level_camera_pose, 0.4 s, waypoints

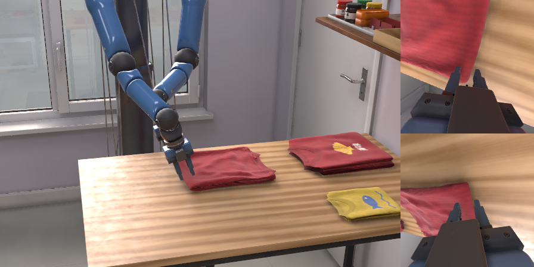R -42 890 1738, 28 96 9, -92 30 -27, 33. L -89 889 1915, 29 96 -1, -92 28 -27, 33. Base. Camera 944, 0 39 92, 100 -1 0
R489722684528596509408530473033 L478722729529596499408528473033 B500500500

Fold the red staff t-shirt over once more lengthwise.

R489727684528596508408529473033 L477727729529596500408528473033
